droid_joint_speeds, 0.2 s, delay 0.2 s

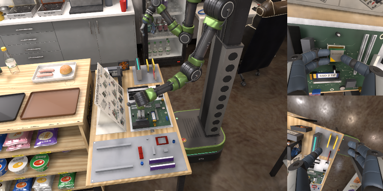R joints 27 -2 142 32 -109 148, 392 -316 294, 0 0 -100, -91 -41 0, 65, tips 0 -42 145, 12 40 146, -12 40 146. L joints 23 16 71 43 -102 70, 529 314 29, 3 -10 -99, 0 -100 10, 24, tips 0 21 129, 12 -20 130, -12 -20 130. Torso joints 717. Base. Camera 577 1327 1068, -6 -75 -65, -99 11 -4

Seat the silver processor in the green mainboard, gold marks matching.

[0.00, 0.00, 0.00, 0.00, 0.00, 0.00, 0.48, 0.000, 0.000, 0.000, 0.000, 0.000, 0.000, 0.000, 0.000, 0.000, 0.00, 0.01, 0.01, 0.00, -0.01, 0.01, 0.93, 0.000, 0.000, 0.000, 0.000, 0.000, 0.000, 0.000, 0.000, 0.000, 0.000, 0.000, 0.000, 0.00]
